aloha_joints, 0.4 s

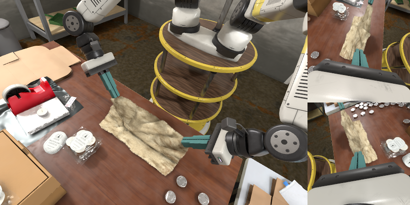R joints -18 59 -45 89 77 76 40, 678 -84 123, 9 67 -74, 99 -12 0, 1. L joints 23 53 -1 77 36 66 50, 671 229 120, 5 -67 -74, -100 -7 0, 2. Camera 974 244 586, -59 -31 -75, -59 80 13
[0.399, 0.920, -0.020, 1.352, 0.621, 1.152, 0.881, 0.02, -0.307, 1.032, -0.790, 1.557, 1.341, 1.324, 0.690, 0.01]

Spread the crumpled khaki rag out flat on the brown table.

[0.457, 0.927, -0.002, 1.543, 0.636, 1.018, 0.717, 0.03, -0.300, 1.061, -0.753, 1.737, 1.400, 1.259, 0.475, 0.01]
